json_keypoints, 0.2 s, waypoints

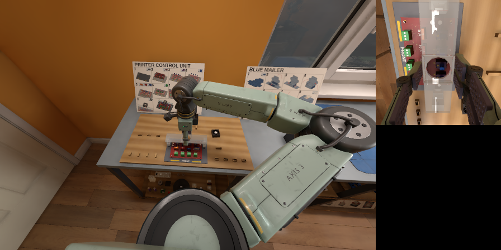R 582 37 98, 0 0 -100, 100 1 0, 47. Base. Head 4 48. Camera 235 5 568, 67 5 -74, 7 -100 0
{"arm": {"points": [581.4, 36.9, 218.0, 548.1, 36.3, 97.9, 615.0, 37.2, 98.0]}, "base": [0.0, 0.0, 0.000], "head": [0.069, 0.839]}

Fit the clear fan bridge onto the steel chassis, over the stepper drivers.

{"arm": {"points": [582.6, 34.9, 215.0, 552.8, 35.4, 95.2, 610.4, 36.2, 94.8]}, "base": [-0.2, 0.0, 0.000]}
